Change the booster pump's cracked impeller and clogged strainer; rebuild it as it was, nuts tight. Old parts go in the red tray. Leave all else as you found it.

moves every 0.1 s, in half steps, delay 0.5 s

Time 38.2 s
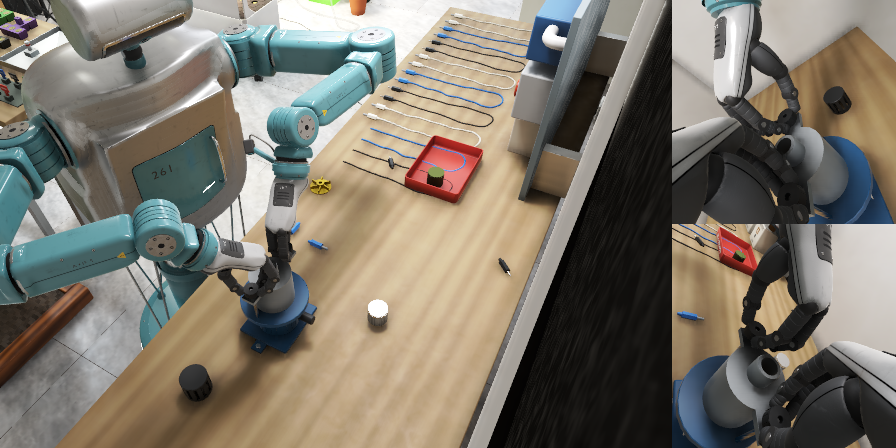C548 R452690384499600499594501534018t516531624i521564626m503564625e361645356 L466690407499600501504499600018t515470623i522437625m504436625e510642491

R499498498499390498500t500508498i500493498m501497499 L500498500502390499500t501493498i499505499m500503499e421450427
R500498500498434501500t500502500i500498500m500499500 L500498500501434497500t500498500i500501500m500501500
R500498500498476501500t500499500i500501500m500501500 L498498501499476498500t500501500i500499500m500499500
Ri500502500m500502500 L499500503t500501500i500499500m500499500
R499500498497500499500t500499500i500503500m500503500 Lt500502500i500498500m500498500
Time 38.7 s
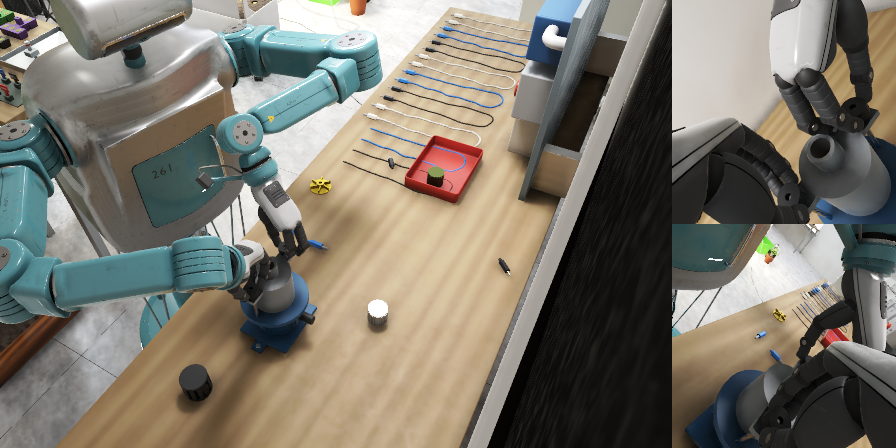C548 R452690383500600500528500596018t515531624i521563626m503564625e379650360 L466690406499600500422499562018t515470623i521437625m504437625e499636473

Rt500499500i500503500m500503500 Lt500503500i500498500m500498500
R500500500t500497500i500504500m500504500 L500500500i500498500m500498500
Ri500504500 Lt500501500
R500500500500518500500 L500500500500518500500i500498500m500498500e507492510
R500500500500564500500t500499500i500502499 L500500500500562500500t500501500i500498500m500498500
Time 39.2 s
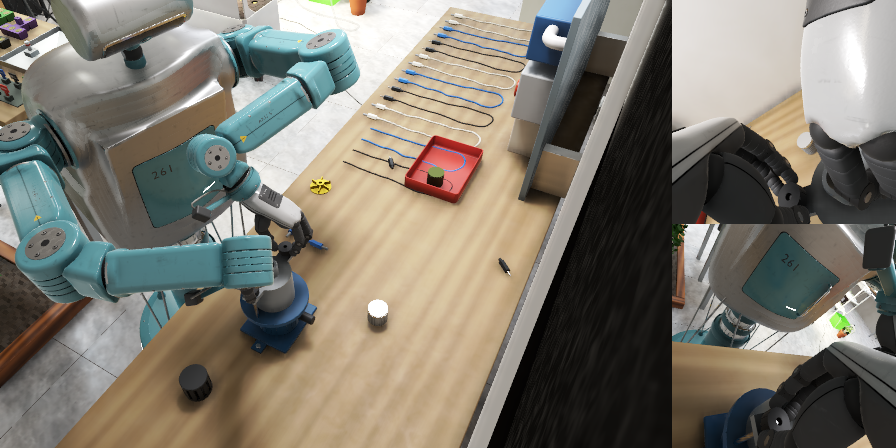C548 R452690383500600501477499597022t515528624i521564626m504565625e393649367 L466690406500600500401500515021t515472624i521435625m504435625e489630463

R499500503498604501500t500499500i500500499 L498500501501602502500m500498500e557492568
R499500503500622500500e389496455 L498500501501622502500t500502501i500499500
R503502505502622499500m500503501 L499498503498622501500
R507502503502614499500e409472481 L501498502498614501500
R502500503502606499500 L501500502498606501500i500499500e540518572
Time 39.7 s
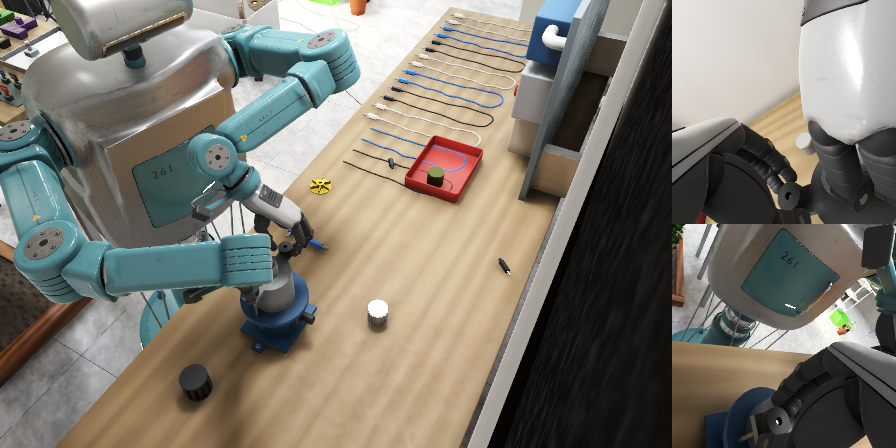C548 R452690383500600500481500598029t515525624i521570626m504569625e392649366 L466690406500600500402500520026t515474624i522433625m504432625e490629464

R500498500501598497500e451450498 L498500501498598501500
R501500502502592499500 L501498502498590501500
R501498502502590499500t500503500i500498500m500497500 L503498501499588503500t501495500i500503500m500504500
R503500501500590500500t500504500i500496500m500495500e513498501 L503500501500588500500t501494500i500505500m500505500e511556498
R503500498500588500500t500504500m500495500 L502500499500588500500t500494500m500505500e505584478
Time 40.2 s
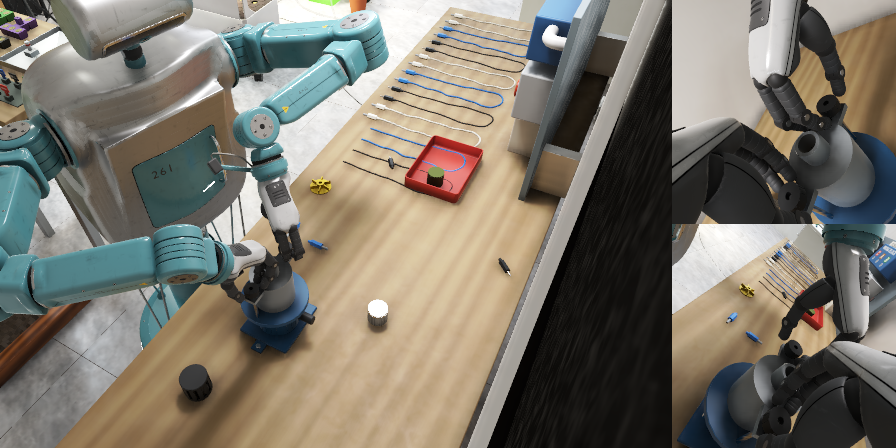C548 R453690384499600499572501569030t515524624i521570625m504570625e367647357 L466690407500600501463499593030t515476625i522431625m504431625e505631484

R503502498500594500500t500504500i500496500m500495500 L503502501500594500500t500495500i500505500m500505500e493596457
R503500498500608500500t500503500i500496500m499500500 L504502502500608500500t500500499i500505500m500505500
R503498501499584498500t500504500i500498500m500501500 L499502503498584501500t500497499i499501500m500501500
R500498500499500498500t501503499m500498499 L498502501500500500500t500492498i499504498m501502498
R498500501500424500500t502509497i499496498m500495498 L498502501501424497500t500486497i499506498m501503498
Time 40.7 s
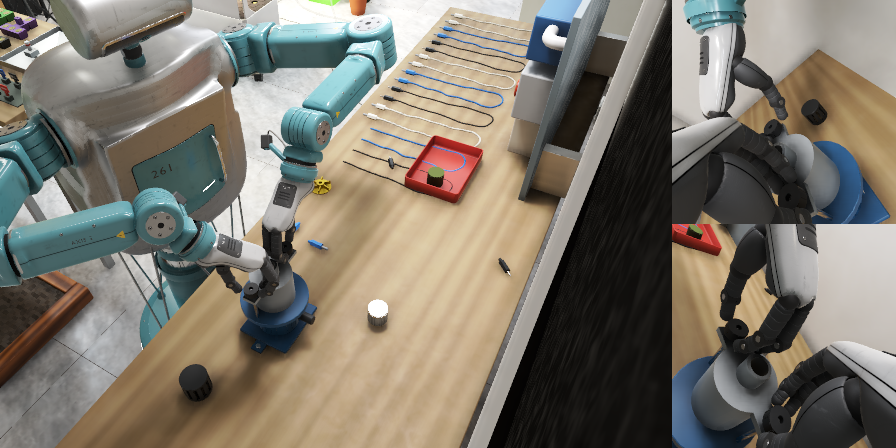C548 R452690384499600499600501493026t515527624i521568625m504568625e361638357 L466690407500600501544500590024t515473625i522433625m504434625e510639492

R496500501500398500500t502513496i499493497m500494498e430514484 L497500499501400497500t501485496i500508498m500505498
R497498499502400499500i499492497 L499500498500402500500t502485496i500509498m500506498
R499498498502404499500 L499500498498406501500
R499498498502408499500t500511497i500492498 L499500498498406501500i499508497e498476501
R499498498500408500500e511524498 L499500498500406500500
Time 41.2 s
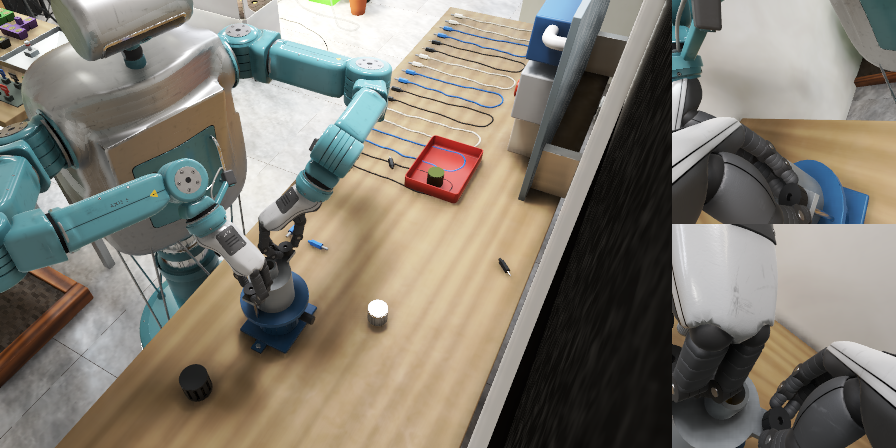C548 R453690384499600500578500437021t514529624i522564625m504566625e372636359 L466690407499600501587500549019t516471624i521436625m504437625e507653483

R499498498500404500500t499511497e529524500 L499500498500404500500
R499498498500398500500 L501500497500400500500
R499498498500392500500 L501500497500392500500
R499498498500384500500e594520522 L501500497500384500500
R500498500500378500500 L501500497500378500500e432460411
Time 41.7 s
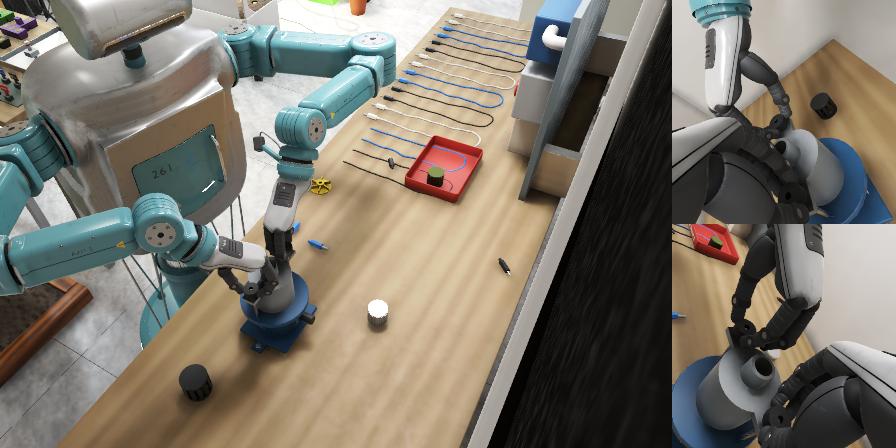C548 R452690384499600500598501520018t516531624i521564625m504564625e361641357 L466690407500600501518499598017t515469624i522437625m504437625e510645492

R500498500500376500500 L501500497500376500500e415426417
R500498500500402500500t500506498i500496499m500498499 L502500499501402497500t501493498i500504499m500503499e423426441
R500498500500448500500t500501500i500501500m500501500 L502498499499448498500t501500500i500499500m500501500
R500498500498484501500t500500499i500502500m500502500 L500498500500482500500t501501500m500499500
R500500500t500500499i500503500m500502500 L500500500t501501500i500498500m500498500
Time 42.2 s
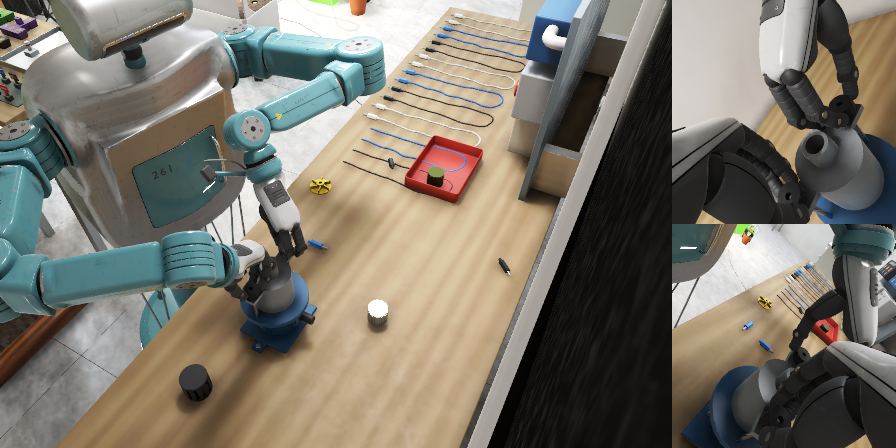C548 R452690383499600499543501590018t516531624i521564625m504564625e375648359 L466690407499600501432499573018t515469625i521437625m504437625e502640476

Rt500499499i500503500m500503500 Lt501501500i500498500m500498500
Rt500499500i500503500m500503500 Lt500502500i500497500m500497500
Rt500498500m500503500 Lt500505500i500496500m500496500
L500500500500502500500t500504500
R500502500500534500500 L500500500500536500500e521490525
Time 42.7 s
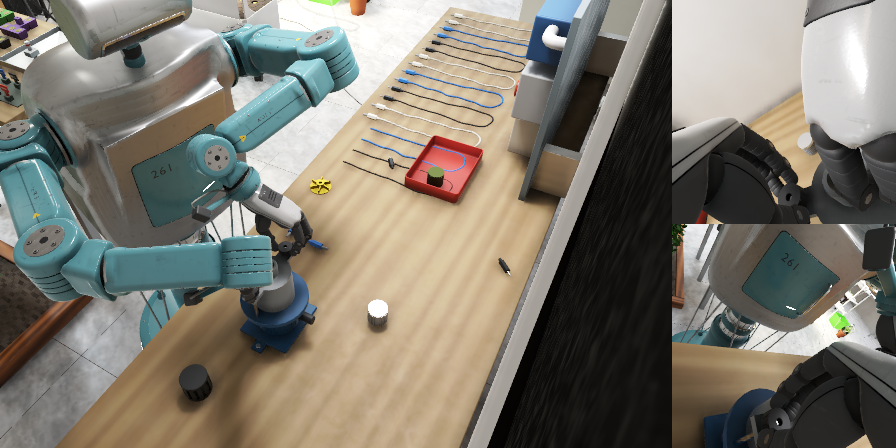C548 R452690383500600501477499597021t516528624i522564625m503565625e393648367 L466690406500600500401500514021t514472625i521436625m504436626e488629463

R500502500497584499500t500498500i500501500 L498500501498584501500
R498500501499616498500t500498501e391498450 L498500504498614501500
R501500504501624497500m500502501 L498502504500622500500e573512593
R505502504502616499500 L501500502500618500500
R504502502502606499500m500503501e422464487 L501500502498608501500
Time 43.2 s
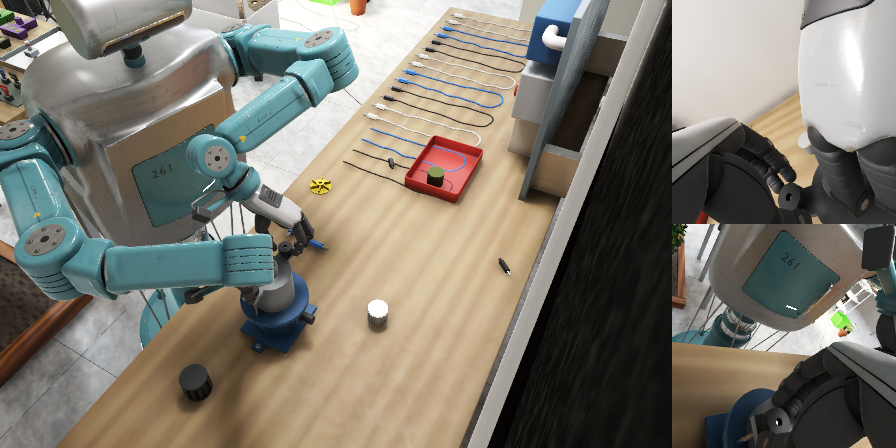C548 R452690383500600500477500597027t516526624i522568625m503569625e393648367 L466690406500600500401500515029t515476625i522431625m504431625e488629463

R501498502502600499500i500501501m500501500 L499500503498600501500e534512566
R501498502502594499500 L499500503501592502500
R503500501502588499500 L503498501500586500500
R503500501502586499500t500505500i500496500m500495500 L504500499498586501500t500493500i500503501m501505500
R501498502500586500500t500506500i500494500e513502501 L503500501498586501500e511558498
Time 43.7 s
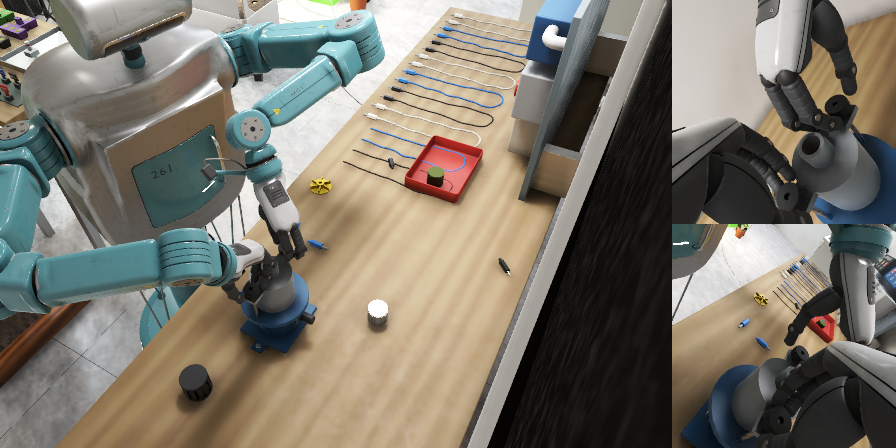C548 R452690383499600499563501577030t516524624i522569625m504569625e369647357 L466690407500600501452500588031t515477625i522431625m504431626e503630482

R503498501499586498500i500494500m500495500e532532498 L503500501500586500500t500493500i500505500m500506500e505582478
R503500498499594498500t499505500i500494500m500499500 L500502500500594500500t500499500i500507500m500506500e492594455
R502502496500608500500t499504500i499499500e578500516 L503502501500608500500i500507499m500500499
R501498497499576498500t500502499i499497499m500498499 L499502503500576500500t500495498i499502499m500501499
R501500497499490498500t502508498i499493498m500496499 L498502501501490497500t500489497i499504498m500503499
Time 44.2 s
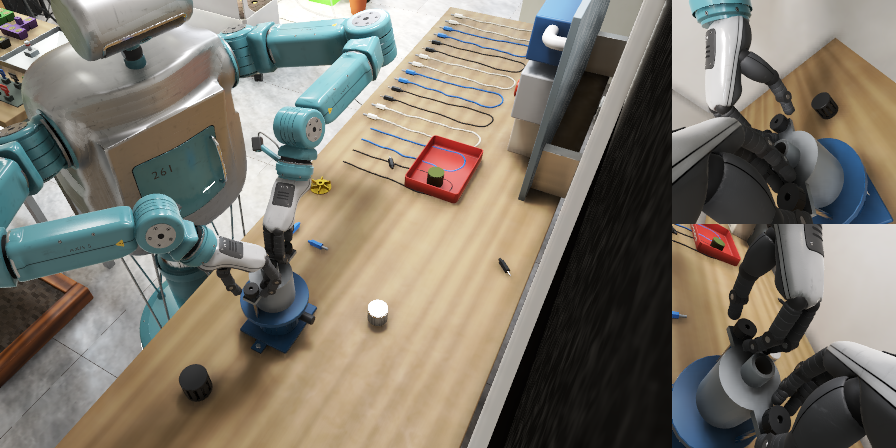C548 R453690384499600500600501505029t516525625i522569626m504569625e361635358 L466690407500600500533500594028t515475625i522431625m504432626e509636493

R497500499500420500500t502513496i499490497m500495498 L498500501501420497500t501484496i499507498m500505499
R496498501501398502500t502515496i499490497e430516484 L497498499500400500500t501487497i500507498
R497500499500400500500 L499500498498402501500t502486496i500508498
R499498498502402499500t500513496 L499500498500406500500t502485495i499509497m501506497
R498498497502406499500 L499500498500406500500e496460498
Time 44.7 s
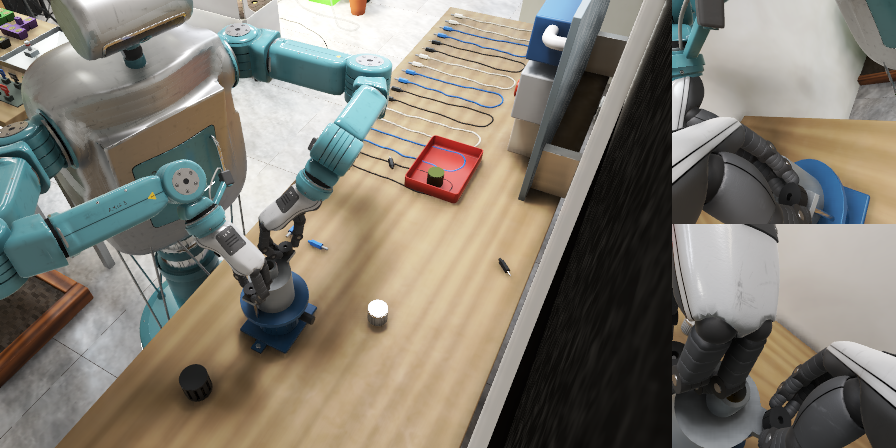C548 R453690384500600499574500432021t514529625i521564626m504566626e374638359 L466690407499600500590501543020t515471625i522436626m504436625e507653482

R499500498502408499500m501496499e509520499 L499500498501406502500
R499498498500406500500 L499500498499404503500m500506498
R499498498500402500500 L501498497500402500500t502485496
R499500498500396500500e570520512 L501498497500396500500e459474426
R499500498500386500500 L501500497500386500500
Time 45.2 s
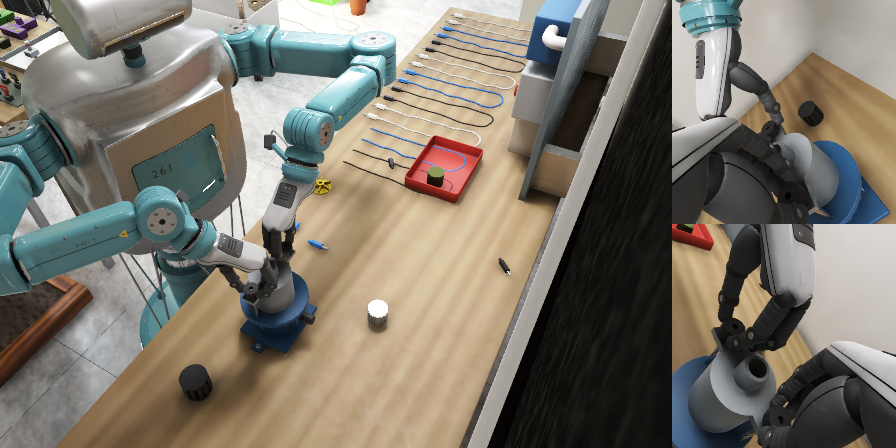C548 R453690384499600499600501505018t516531624i521564626m504564625e361643356 L466690407500600500534500594018t515469624i522436625m504436626e510645492

R501498497500378500500 L501500497500378500500e435482408
R501498497500376500500 L502500499500376500500e423464414
R500498500500402500500t500507498i500495498m500498499 L502498499500402500500t501492498i500504499m500503499e430450441
R500498500498448501500t500501500i500501500m500501500 L500498500501448497500t501500500i500499500m501500500
Rt500499500 L500498500500484500500t500501500m500499500
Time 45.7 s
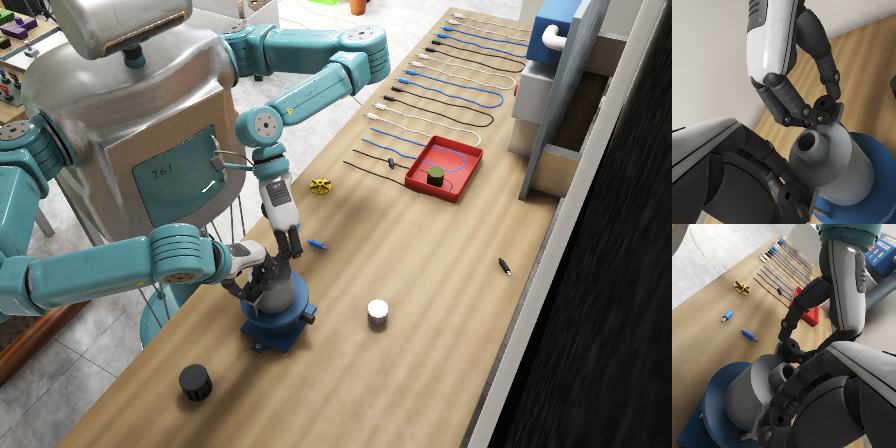C548 R452690383499600499561501579018t516531624i521564626m504564625e370649357 L466690407500600501449499586018t515469624i521436625m504437625e505637481

Ri500502500m500502500 L500500500t500501500i500498500m500498500
R500500500497500499500t500499500i500502500m500503500 Lt500502500i500498500m500498500
Rt500498500i500503500m500503500 Lt500502500i500497500m500497500
Rt500495500i500505500m500504500 Lt500505500i500496500m500496500
R500500500500500500500t499496500m500502500 Lt501504500
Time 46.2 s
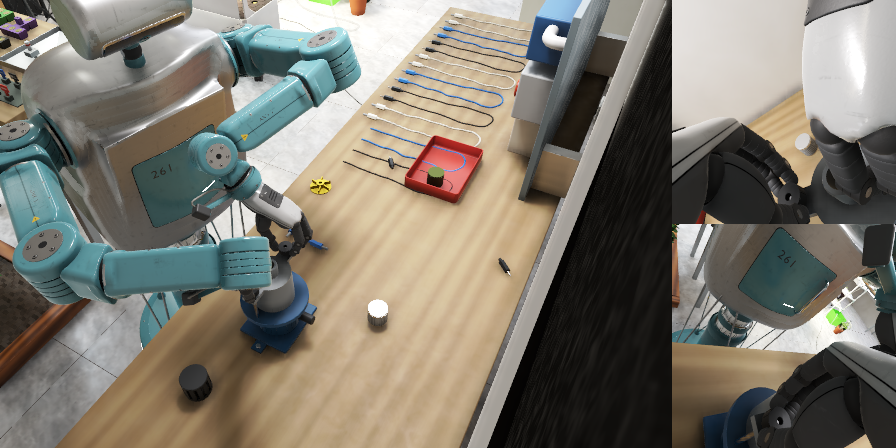C548 R452690383500600501478499598020t516529625i521564626m504564625e393649367 L466690406500600500401500516019t515471625i521436625m504436625e489629464

Ri500502500
R500500500500512500500 L500500500500510500500
R500500500500554500500 L500500500499554498500
R500500500500598500500e408504455 L498500501501598497500e553492563
R498500501500620500500 L498500504502620499500
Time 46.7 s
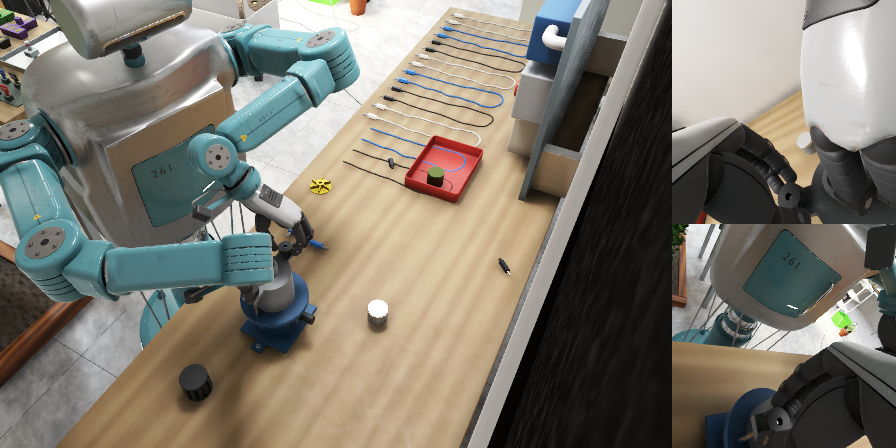C548 R452690383500600499477501597026t516527625i521567626m504568625e393649367 L466690406499600500401499515025t514473625i521433625m504433625e489629464

R502500503502622499500 L498500504500622500500e565510592
R505502504502616499500m499503501 L502500503498614501500
R504500502502608499500e427460488 L501500502501606502500
R500500500502600499500 L498500501501600502500e530518557
R502498499502592499500 L503498501498594501500
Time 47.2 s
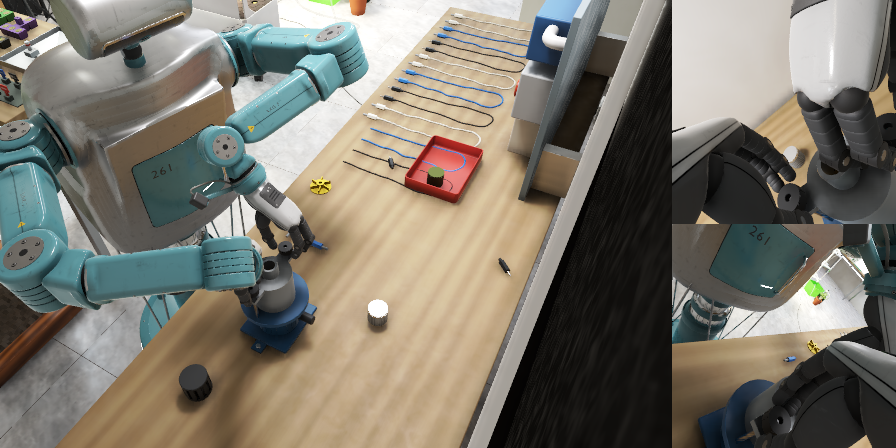C548 R452690383500600499512501599030t515524625i521570626m505568625e384650362 L466690406500600500413500549031t515477625i521430625m504430625e495628470

R501498502502590499500t500504500i500497500m500497500 L503496501498588501500t500496500i500502500m500503500
R502500503500590500500t500507500i500494500m500494500e506490501 L503500501500588500500t500493500i500505500m500505500
R503500501500588500500i500494500 L502500499500588500500t500493500m500505500e506574484
R503500498500592500500t500506500i500494500m500494500e545496507 L503502501500592500500t500494500i500505500m500506500e498600463
R503500498500606500500t500506499i500499499m500499499 L504502502502606499500t499499499i500505500m500505500
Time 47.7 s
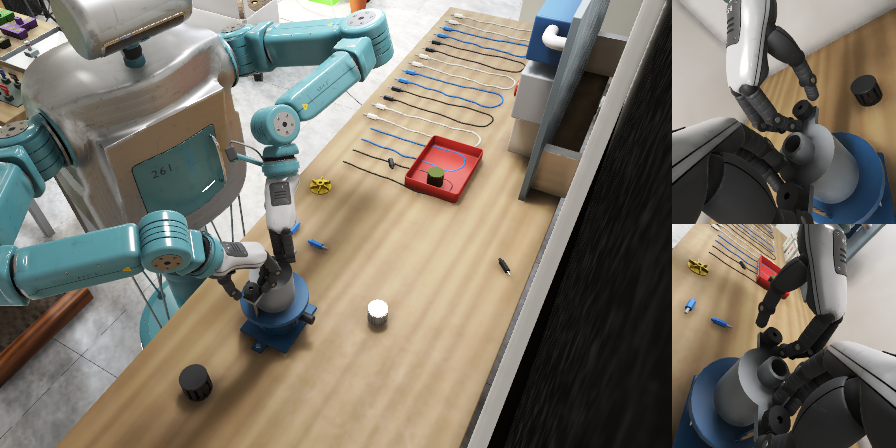C548 R453690383499600499591501542032t515524625i521570626m504570626e362643357 L465690407501600501495499600031t515477625i521430625m504430625e507633490

R503500498499596498500i500496499m500498499 L501502502500596500500t499497499i500501500m500501500
R502498499499518498500t501510497i500492498m500497498 L498502501500518500500t500492497i500505498m500502498
R499498498500436500500t502515495i499489497m501495498e448510486 L498502501502436499500t500486496i499507497m500503498
R497500499502400499500t502516495i499491497e427510483 L498500501501400497500t501484495i499509497m501505498
R497500499502398499500t502516495i499490497m500495499 L497500499499400498500t502485496
